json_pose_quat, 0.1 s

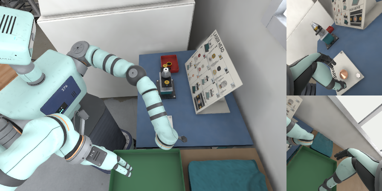R 480 -140 351, 0 0 -100, 100 0 0, 81, tips 13 -10 103, 18 89 104, 3 90 105. L 547 120 52, 0 1 -100, 48 -88 -1, 54, tips 13 -6 105, 18 -72 105, 3 -73 105. Base. Camera 636 -160 801, -32 48 -82, 91 41 -11
{"right": {"position": [0.480, -0.140, 0.351], "rotation": [0.001, -0.707, -0.707, 0.001], "gripper": 0.081, "thumb": [0.013, -0.010, 0.103], "index": [0.018, 0.089, 0.104], "middle": [0.003, 0.090, 0.105]}, "left": {"position": [0.547, 0.120, 0.052], "rotation": [0.004, -0.969, -0.247, -0.001], "gripper": 0.054, "thumb": [0.013, -0.006, 0.105], "index": [0.018, -0.072, 0.105], "middle": [0.003, -0.073, 0.105]}, "base": [0.000, 0.000, 0.000]}

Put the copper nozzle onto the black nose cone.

{"left": {"position": [0.547, 0.121, 0.052], "rotation": [0.004, -0.969, -0.246, -0.002], "index": [0.017, -0.073, 0.105]}}
